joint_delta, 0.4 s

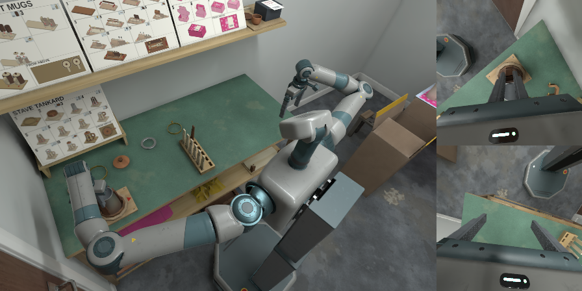R joints 50 89 -24 136 -71 109 -131, 336 -447 296, 0 0 -100, 0 100 0, 128. L joints 96 69 -98 84 92 -89 -24, 586 574 175, -2 1 -100, 64 77 0, 21. Torso joints 753. Base. Camera -87 575 1226, 42 -46 -78, -69 -72 6

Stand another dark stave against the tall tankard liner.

R498501499500498498499500 L491483490495493504512479 T501 B500500500
